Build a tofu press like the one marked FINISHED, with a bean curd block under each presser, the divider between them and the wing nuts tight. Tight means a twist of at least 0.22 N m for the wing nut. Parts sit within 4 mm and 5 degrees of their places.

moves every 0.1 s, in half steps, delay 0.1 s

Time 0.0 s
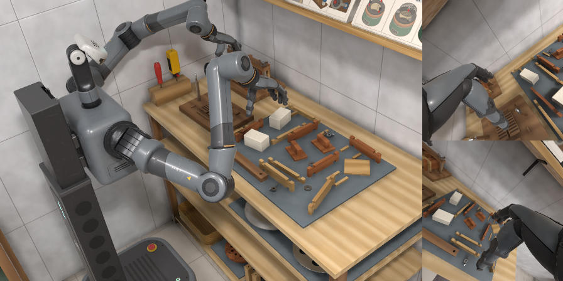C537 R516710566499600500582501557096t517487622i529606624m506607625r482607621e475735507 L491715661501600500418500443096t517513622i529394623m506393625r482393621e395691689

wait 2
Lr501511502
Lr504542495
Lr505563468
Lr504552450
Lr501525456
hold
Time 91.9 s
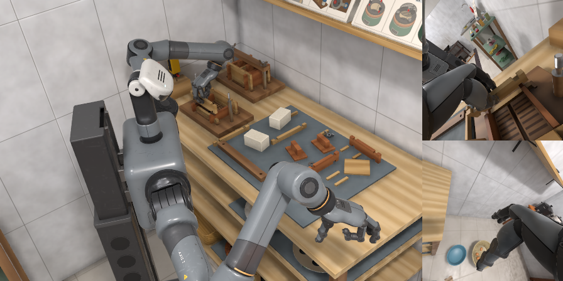C537 R551721437500600500600500497096t517487622i529606623m506607625r487540567e469736407 L461764676499600497583503555006t517464623i525441624m506441624r486457556e411693649

L500508500501498498500
L501514498
L501518498
L500522500
L500522500
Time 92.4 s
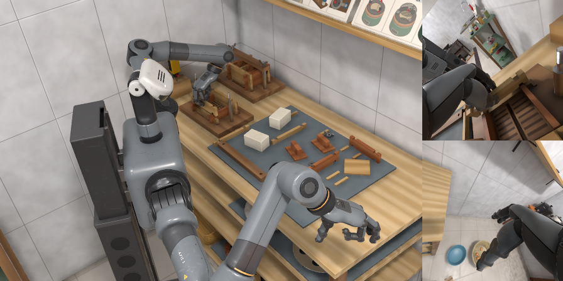C537 R551721437500600500600500497096t517487622i529606623m506607625r487540567e469736407 L461767675500600498583502556006t517464623i525441624m506441624r486457556e411693649

L498518499
L498512499
L500506500
L500502500
hold
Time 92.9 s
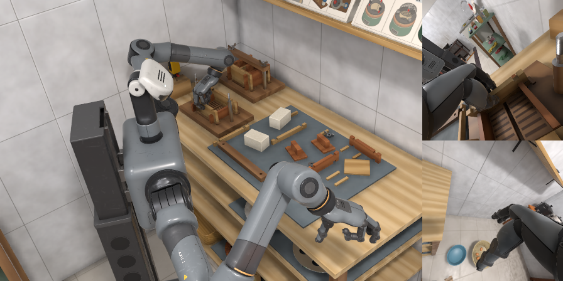C537 R551721437500600500600500497096t517487622i529606623m506607625r487540567e469736407 L461771675500600498583502556006t517464623i525441624m506441624r486457556e412693649

L500500500
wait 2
Lt501491498i500505499m500505498
Lt500501500i500501500m500501500
Li500499500m500499500
Lt500501500i500498500m500498500
Lt500501500i500497500m500497500
Lt500502500i500497500m500497500
Lt500503500i500497500m500497500
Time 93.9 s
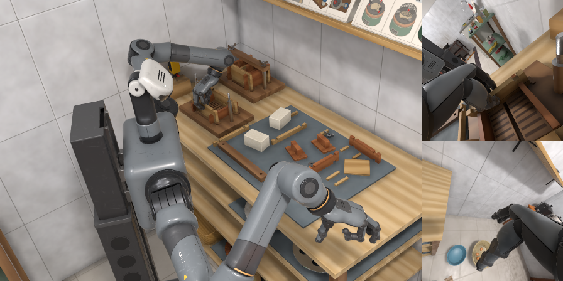C537 R551721437500600500600500497096t517487622i529606623m506607625r487540567e469736407 L461771676500600498583502556011t517466624i525438625m506439625r486457556e412693649

Lt500503500i500499500r500501502
Lt500503500r500502506
Lm500499500r500503507
L500498500i500499500r500502506
L500492500r500500505
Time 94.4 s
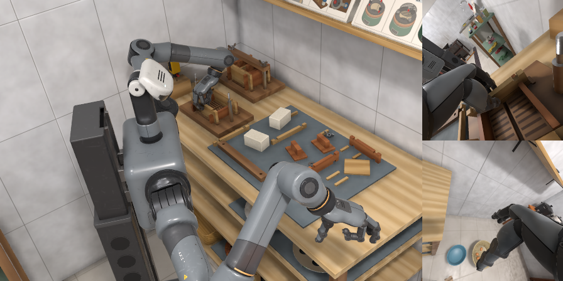C537 R551721437500600500600500497096t517487622i529606623m506607625r487540567e469736407 L461771676500600498583502556018t517470624i525436624m506436625r487459561e412693649

L503478497502498501500
L507462494502494501500
L517452485500486500500r500500501
L533448477500472500500
L549452464500460500500t500506500i500495500m500495500
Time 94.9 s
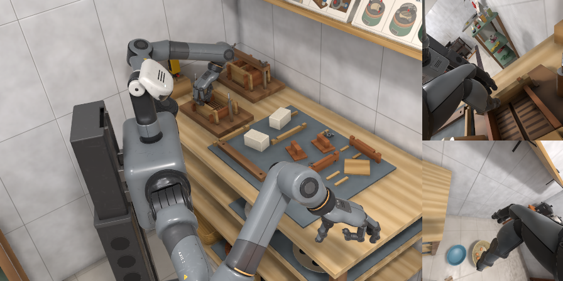C537 R551721437500600500600500497096t517487622i529606623m506607625r487540567e469736407 L463763674500600498580501560019t517471624i525435625m506435625r487459566e411692649

L562462454500450500500t500511500i501489500m500489500
L570468449500444500500t500516500i501485500m500484500
L572468450500440500500t500518500i502483500m500483500
L575472455500440500500i501487500m500487500
L579478465500442500500
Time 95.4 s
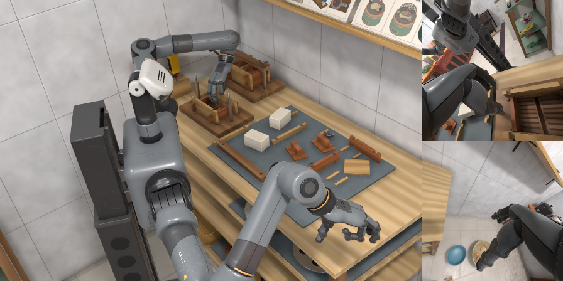C537 R551721437500600500600500497096t517487622i529606623m506607625r487540567e469736407 L480753662500600499544501590049t517486624i527420625m506420625r487460567e415693650

L585488476500442500500
L591494488500440500500
L595500495501440498500t500501500
L597508496501440498500
L595516493503442499500
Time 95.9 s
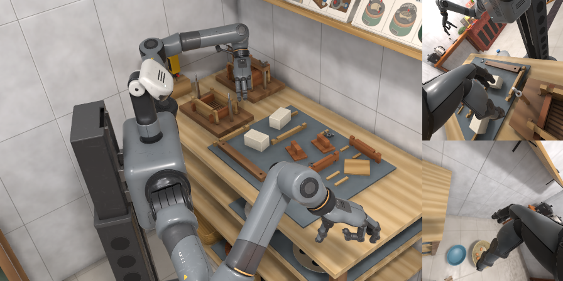C537 R551721437500600500600500497096t517487622i529606623m506607625r487540567e469736407 L503749657499600499489501599065t517494624i527413625m506413625r487460567e424695653

L594522491503442499500
L593530490501442498500
L591536488501442498500e532508502
L581540487503450497500e530506501
L565542490503460497500e526504500
